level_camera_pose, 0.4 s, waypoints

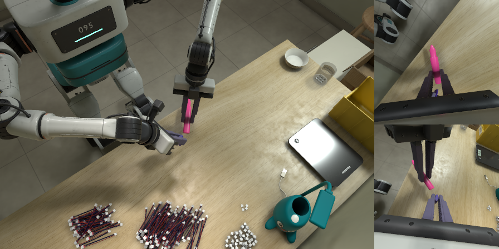R -10 811 359, 49 83 26, 67 -17 -73, 12. L 14 831 450, -12 94 -32, 99 11 -6, 22. Camera 885, 1 89 46, 100 -1 0
R497703340549583526567483427012 L503708362488594468599511494022

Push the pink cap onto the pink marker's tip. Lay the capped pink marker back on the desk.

R496693354560579513573451452000 L512701359481592466590530532000
